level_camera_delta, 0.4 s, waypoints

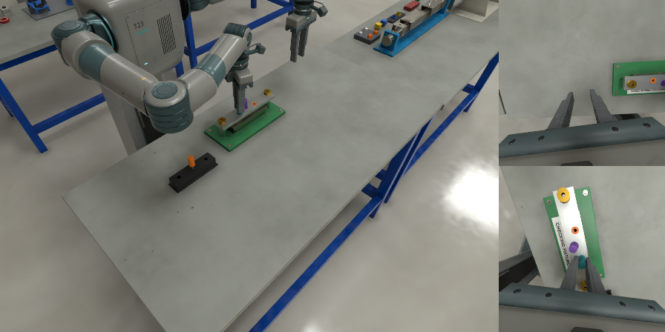R -38 739 923, 0 100 0, 41 0 -91, 18. L 181 675 1151, 0 100 0, -64 0 -77, 40. Base. Camera 843, 0 75 66, 100 0 0

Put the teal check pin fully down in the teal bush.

R500510500500500500491 B500500500
